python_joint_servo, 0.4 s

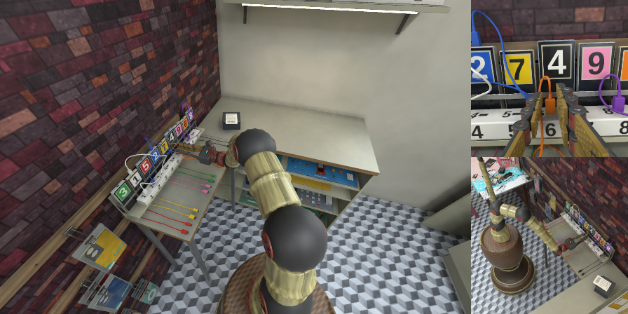R joints 19 16 59 71 119 72 29, 777 -12 113, 79 61 0, 61 -79 1, 22. Torso joints 110. Base. Camera 46 144 763, 58 -39 -72, -56 -83 0
arm.servo_j([0.332, 0.272, 1.033, 1.241, 2.075, 1.264, 0.501])
arm.gripper.move(0.022)
torso.move(0.110)
base.move(0.000, 0.000, 0.000)

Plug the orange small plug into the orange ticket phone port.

arm.servo_j([0.419, 0.096, 1.023, 1.356, 1.843, 1.112, 0.633])
torso.move(0.111)
